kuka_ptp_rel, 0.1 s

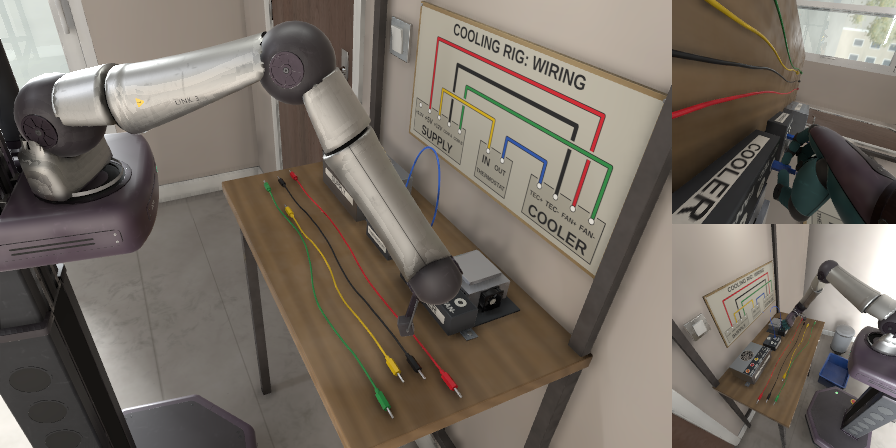R joints 22 75 -9 69 -105 -83 -37, 624 -61 61, 72 48 -50, -55 83 0, 1, tips 17 35 106, 19 56 109, 6 46 63, -10 43 56, -22 42 51. Torso joints 816. Base. Camera 269 -743 660, 20 79 -58, 97 -25 0

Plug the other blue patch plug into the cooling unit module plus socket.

GRIP(0.5)
SET_thumb({thumb_x -0.8, thumb_y -5.0, thumb_z 2.0})
SET_index({index_x -1.1, index_y 5.1, index_z 2.6})
